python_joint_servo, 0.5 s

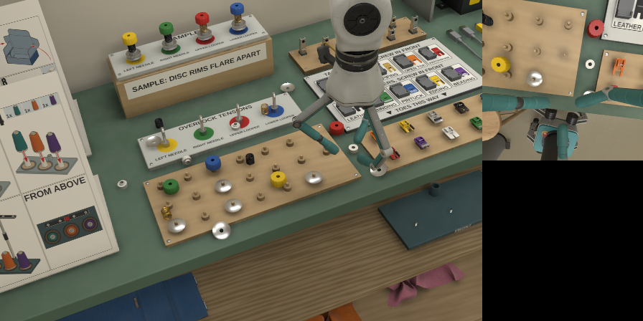R joints 52 139 -91 127 -81 50 -1, 96 -526 44, -1 0 -100, -97 25 1, 39, tips 0 -26 168, 22 13 168, -22 13 168. Torso joints 350. Base. Camera 368 112 732, -10 -71 -70, -97 22 -9
arm.servo_j([0.900, 2.426, -1.596, 2.216, -1.415, 0.864, -0.020])
arm.gripper.move(0.039)
arm.move_thumb(0.000, -0.026, 0.168)
arm.move_index(0.022, 0.013, 0.168)
arm.move_middle(-0.022, 0.013, 0.168)
torso.move(0.350)
base.move(0.000, 0.000, 0.000)

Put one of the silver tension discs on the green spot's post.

arm.servo_j([0.882, 2.353, -1.572, 2.183, -1.438, 0.858, 0.199])
